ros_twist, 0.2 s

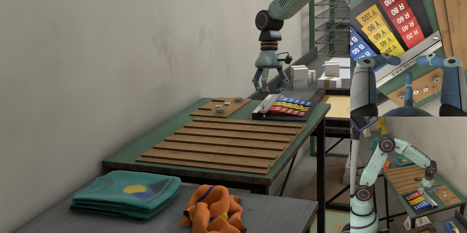R 408 -60 66, -4 24 -97, 83 55 11, 38, tips 0 -27 132, 23 13 133, -24 14 133. Base. Camera -210 1828 559, 45 -85 -27, -89 -45 -7

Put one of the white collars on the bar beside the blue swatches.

twist: {linear: {x: 0.121, y: -0.025, z: 0.069}, angular: {x: -0.17, y: -0.04, z: 0.70}}
gripper: {position: 0.038}
thumb: {thumb_x: 0.000, thumb_y: 0.000, thumb_z: 0.000}
index: {index_x: 0.000, index_y: 0.000, index_z: 0.000}
middle: {middle_x: 0.000, middle_y: 0.000, middle_z: 0.000}
cmd_vel: {linear: {x: 0.000, y: 0.000}, angular: {z: 0.00}}
